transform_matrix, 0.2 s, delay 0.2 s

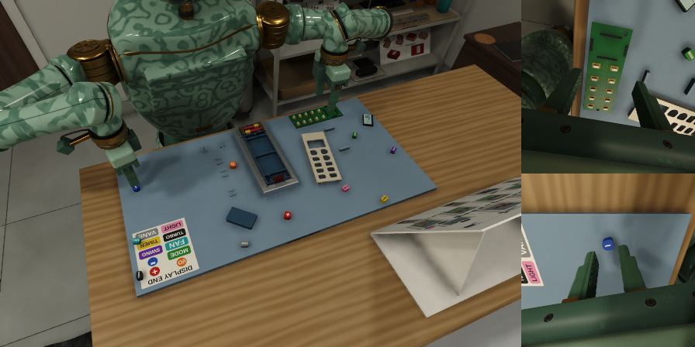R 431 -245 864, 0 1 -100, -99 -17 0, 26. L 388 299 874, 1 -1 -100, 99 -11 1, 64. Base. Camera 989 -180 1468, -57 27 -78, 42 91 0
right matrix: 0.171 -0.985 0.000 0.431 -0.985 -0.171 0.006 -0.245 -0.006 -0.001 -1.000 0.864; gripper: 0.026
left matrix: 0.108 0.994 0.006 0.388 0.994 -0.108 -0.007 0.299 -0.007 0.007 -1.000 0.874; gripper: 0.064
base: 0.000 0.000 0.000

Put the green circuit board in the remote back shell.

right matrix: 0.171 -0.985 0.000 0.431 -0.985 -0.171 0.005 -0.245 -0.005 -0.001 -1.000 0.864
left matrix: 0.058 0.998 0.001 0.385 0.998 -0.058 -0.006 0.303 -0.006 0.001 -1.000 0.860
